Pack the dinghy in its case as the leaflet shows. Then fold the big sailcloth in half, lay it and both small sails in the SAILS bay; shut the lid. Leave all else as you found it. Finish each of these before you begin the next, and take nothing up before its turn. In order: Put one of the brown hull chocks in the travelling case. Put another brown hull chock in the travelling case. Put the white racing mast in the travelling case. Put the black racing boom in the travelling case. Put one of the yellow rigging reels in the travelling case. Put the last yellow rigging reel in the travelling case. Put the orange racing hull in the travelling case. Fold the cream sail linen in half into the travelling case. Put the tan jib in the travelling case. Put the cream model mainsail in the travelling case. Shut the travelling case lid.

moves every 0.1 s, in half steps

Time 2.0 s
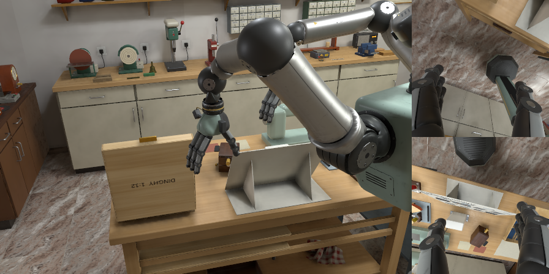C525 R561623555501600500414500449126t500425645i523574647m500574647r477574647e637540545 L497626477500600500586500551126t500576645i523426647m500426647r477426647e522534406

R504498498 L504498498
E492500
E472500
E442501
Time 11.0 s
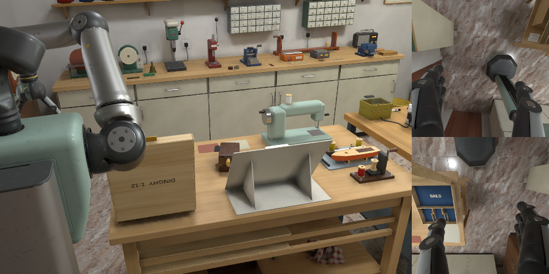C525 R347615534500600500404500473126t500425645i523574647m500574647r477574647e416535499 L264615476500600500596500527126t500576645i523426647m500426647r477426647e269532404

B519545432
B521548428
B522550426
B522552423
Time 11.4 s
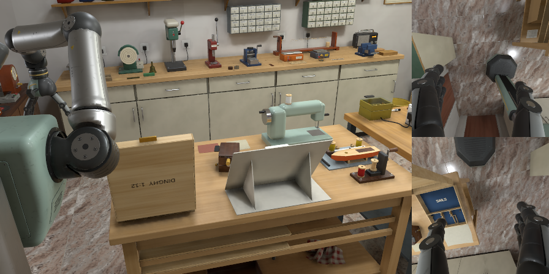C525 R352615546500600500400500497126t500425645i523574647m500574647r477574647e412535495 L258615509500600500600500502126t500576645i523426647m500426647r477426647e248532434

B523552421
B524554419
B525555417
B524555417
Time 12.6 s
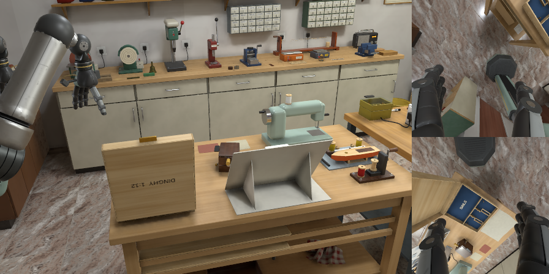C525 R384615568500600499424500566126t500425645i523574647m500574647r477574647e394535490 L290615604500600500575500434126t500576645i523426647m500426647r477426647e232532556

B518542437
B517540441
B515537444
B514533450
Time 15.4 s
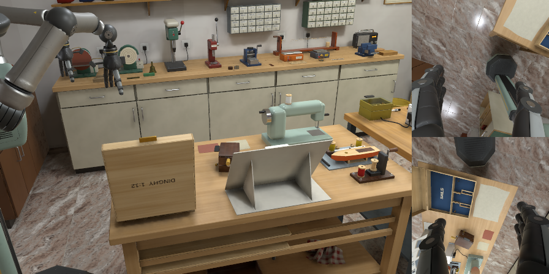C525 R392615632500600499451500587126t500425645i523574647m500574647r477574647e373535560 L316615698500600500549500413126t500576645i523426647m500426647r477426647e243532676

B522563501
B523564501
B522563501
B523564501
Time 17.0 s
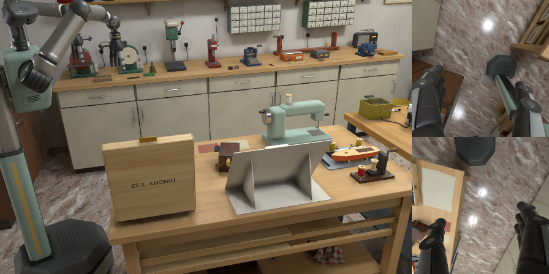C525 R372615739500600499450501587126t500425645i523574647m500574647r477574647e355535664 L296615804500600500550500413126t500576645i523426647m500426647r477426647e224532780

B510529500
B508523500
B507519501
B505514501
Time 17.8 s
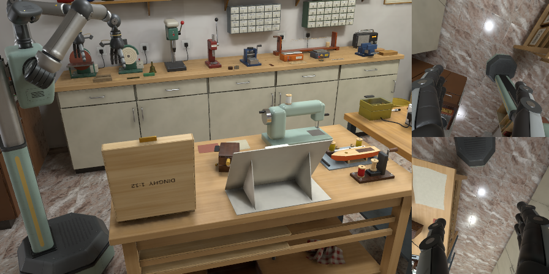C525 R369615755500600499451501587126t500425645i523574647m500574647r477574647e353535678 L293615820500600500549500413126t500576645i523426647m500426647r477426647e221532794

B504510485
B506515478
B508520471
B511524465
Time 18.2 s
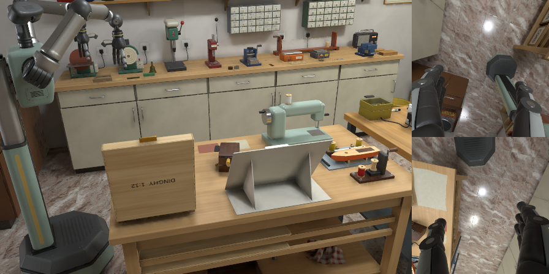C525 R373615754500600499456500590126t500425645i523574647m500574647r477574647e351535679 L301615824500600500544500410126t500576645i523426647m500426647r477426647e228532803

B513528459
B515532453
B516535447
B517538443
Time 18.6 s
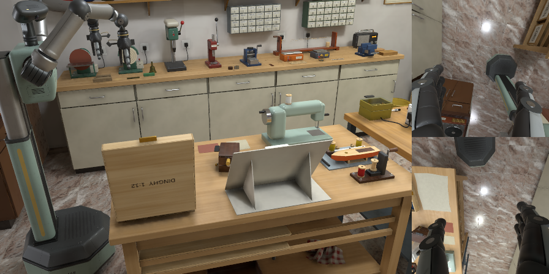C525 R380615753500600499467500595126t500425645i523574647m500574647r477574647e349535682 L317615832500600500532500405126t500576645i523426647m500426647r477426647e245532822

B519541438
B522545432
B523547430
B523549426
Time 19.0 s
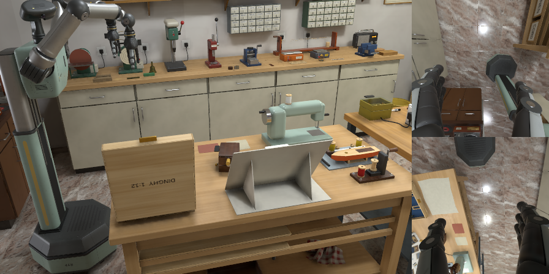C525 R392615749500600499489500599126t500425645i523574647m500574647r477574647e346535686 L348615839500600500510500401126t500576645i523426647m500426647r477426647e272532844

B524551423
B526553420
B526553420
B527554418
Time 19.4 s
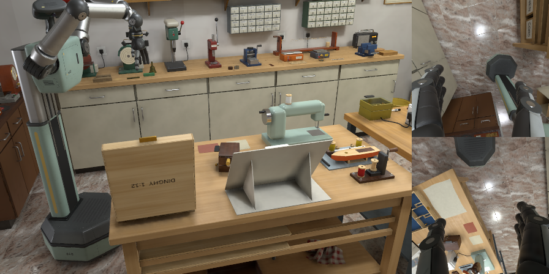C525 R402615742500600500511501599126t500425645i523574647m500574647r477574647e343535690 L378615840500600500489500401126t500576645i523426647m500426647r477426647e310532862

B527555417
B527555417
B526554418
B526553419
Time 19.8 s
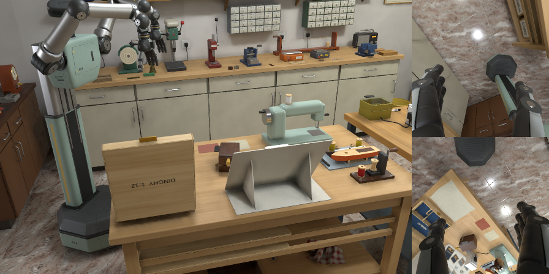C525 R412615732499600500535501594126t500425645i523574647m500574647r477574647e342535696 L414615832500600500464500407126t500576645i523426647m500426647r477426647e354532871

B526553420
B525551422
B524550425
B523548428
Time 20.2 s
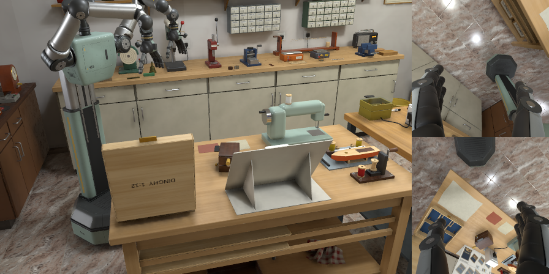C525 R419615718499600500559500580126t500425645i523574647m500574647r477574647e342535702 L448615814500600500440500420126t500576645i523426647m500426647r477426647e396532869

B521544433
B520542437
B518539442
B516536446
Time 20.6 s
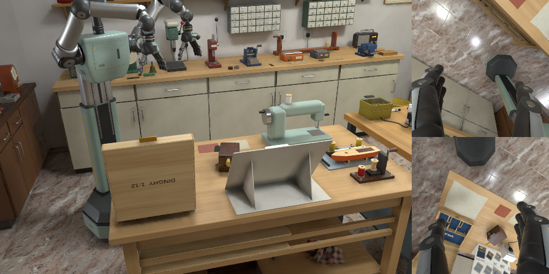C525 R422615707499600500574500567126t500425645i523574647m500574647r477574647e344535706 L470615795500600500426500433126t500576645i523426647m500426647r477426647e429532859

B514532453
B513528458
B511524464
B509520471
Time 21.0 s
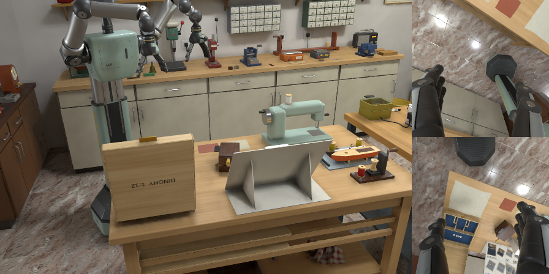C525 R423615700499600500582501558126t500425645i523574647m500574647r477574647e345535709 L481615782500600500418500442126t500576645i523426647m500426647r477426647e449532850

B507516477
B504511483
B502506490
B501503496
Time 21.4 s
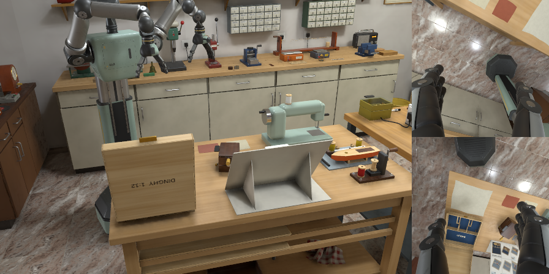C525 R423615696499600500585501552126t500425645i523574647m500574647r477574647e345535710 L486615774500600500415500448126t500576645i523426647m500426647r477426647e457532845

B502504498
B503509495
B505516491
B507522487
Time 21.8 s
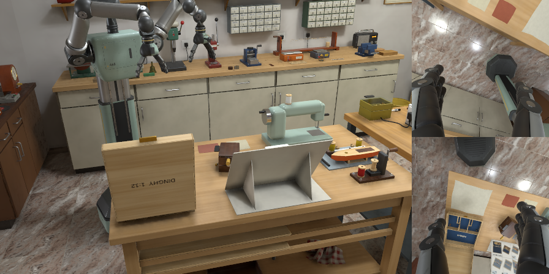C525 R424615695500600500586500551126t500425645i523574647m500574647r477574647e348535711 L488615773500600500414500449126t500576645i523426647m500426647r477426647e462532844

B509528483
B510534480
B512539477
B514542475
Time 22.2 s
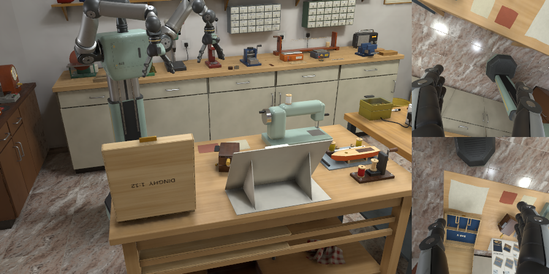C525 R433615695499600500589500546126t500425645i523574647m500574647r477574647e358535715 L502615768500600500411500455126t500576645i523426647m500426647r477426647e479532841

B516546472
B517551470
B518554468
B519556466
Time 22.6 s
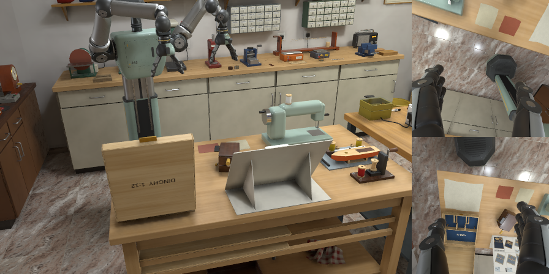C525 R444615692499600500592500538126t500425645i523574647m500574647r477574647e372535719 L518615760500600500408500462126t500576645i523426647m500426647r477426647e505532833

B520559464
B520561463
B520562463
B521562463
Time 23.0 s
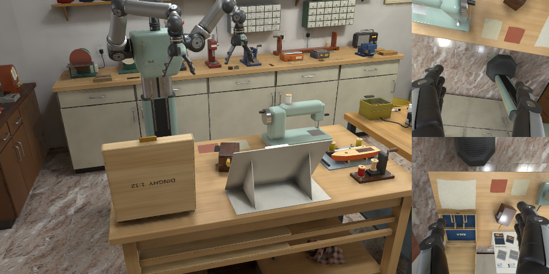C525 R460615688499600500596500526126t500425645i523574647m500574647r477574647e391535723 L543615745500600500403500474126t500576645i523426647m500426647r477426647e535532821

B521562463
B521561464
B521561464
B520558465
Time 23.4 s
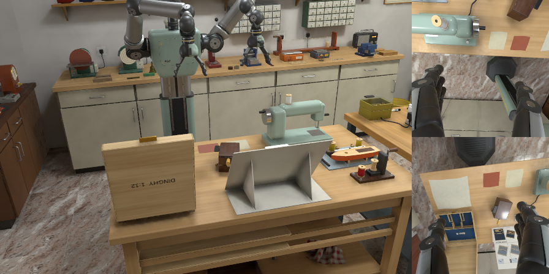C525 R475615681499600500599500515126t500425645i523574647m500574647r477574647e410535724 L563615729500600500401500485126t500576645i523426647m500426647r477426647e565532805

B518555466
B517553468
B516549471
B515546473
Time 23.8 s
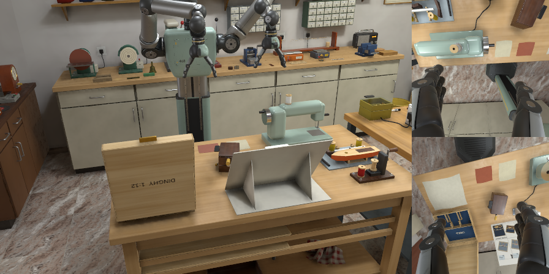C525 R487615674499600500600501506126t500425645i523574647m500574647r477574647e425535724 L580615714500600500400500495126t500576645i523426647m500426647r477426647e588532789

B514541475
B512536478
B510531481
B508526485
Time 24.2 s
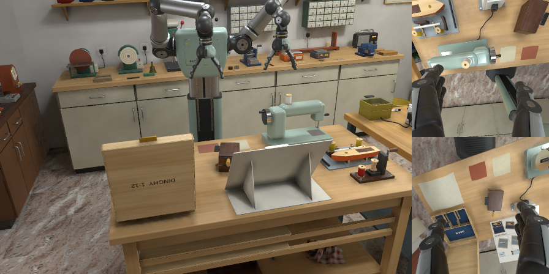C525 R495615668499600501600501499126t500425645i523574647m500574647r477574647e437535722 L590615701500600500400500502126t500576645i523426647m500426647r477426647e603532776

B506520489
B504514492
B502508495
hold
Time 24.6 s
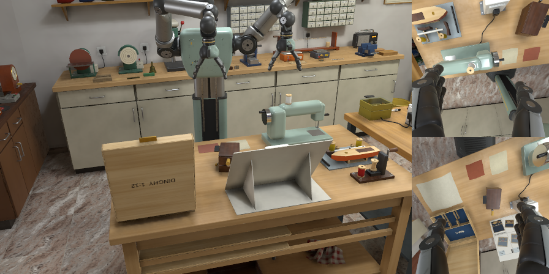C525 R498615667499600501600501496126t500425645i523574647m500574647r477574647e441535722 L594615697500600500400500504126t500576645i523426647m500426647r477426647e609532771

hold
hold
E514501
E541503
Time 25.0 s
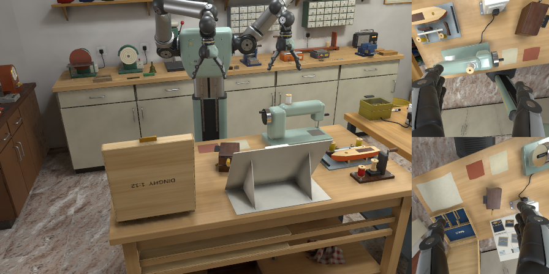C525 R497615667500600500600500496126t500425645i523574647m500574647r477574647e442535722 L593615697500600500400500504126t500576645i523426647m500426647r477426647e609532771

E575506
E604508
E620510
E620510
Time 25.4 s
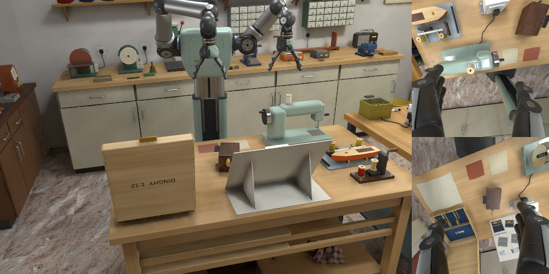C525 R498615667499600501600501496126t500425645i523574647m500574647r477574647e442535721 L594615697500600500400500504126t500576645i523426647m500426647r477426647e610532771

E603508
E570505
hold
hold
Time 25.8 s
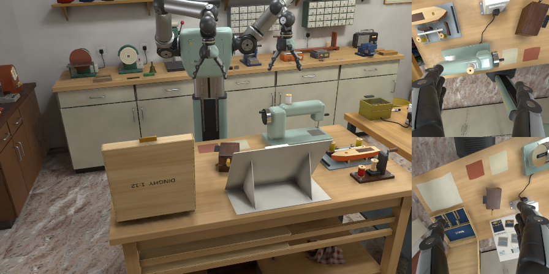C525 R498615667500600501600500496126t500425645i523574647m500574647r477574647e442535721 L594615697500600500400500504126t500576645i523426647m500426647r477426647e610532771

hold
hold
hold
hold
R492502504500502500500
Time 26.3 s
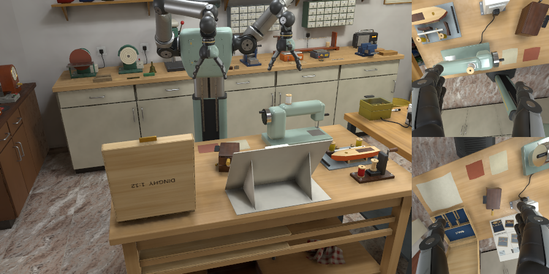C525 R498615667500600501600501496126t500425645i523574647m500574647r477574647e442535721 L594615697500600500400500504126t500576645i523426647m500426647r477426647e610532771

R466526514500508500500
R436550525500516500500
R420560527500520498500
R416562527500522498500
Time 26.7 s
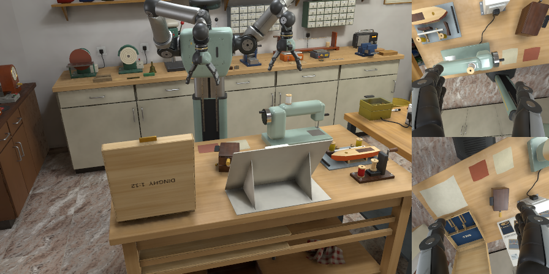C525 R486624670500600501599500486126t500425645i523574647m500574647r477574647e427538718 L594615697500600500400500504126t500576645i523426647m500426647r477426647e610532771

R420562529500522500500e420526493
R426560529500520500500e428524499
R428560529500520500500e428530501
R424560527500520500500e428534503
